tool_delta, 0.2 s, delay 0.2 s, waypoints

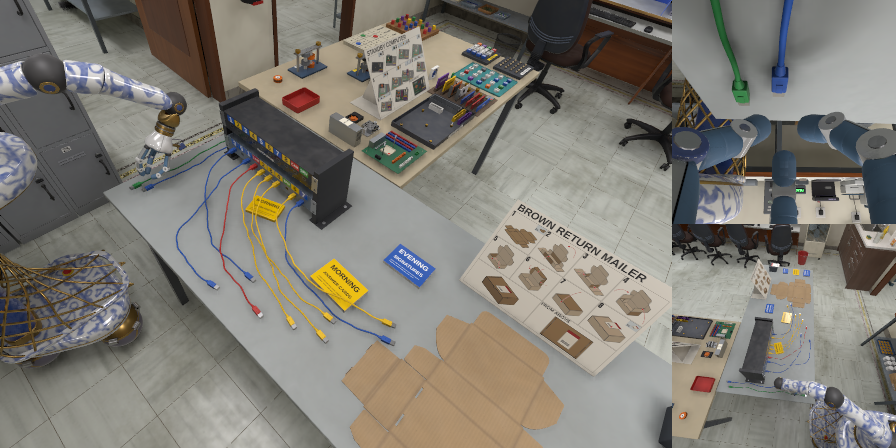R -570 877 914, -40 76 -51, 45 -32 -84, 22, tips 0 -19 147, 17 10 147, -16 9 146. Base. Camera 944, 6 77 64, 100 -8 0

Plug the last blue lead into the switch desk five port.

R510496510503499504501t500500500i500500500m500501500 B500500500
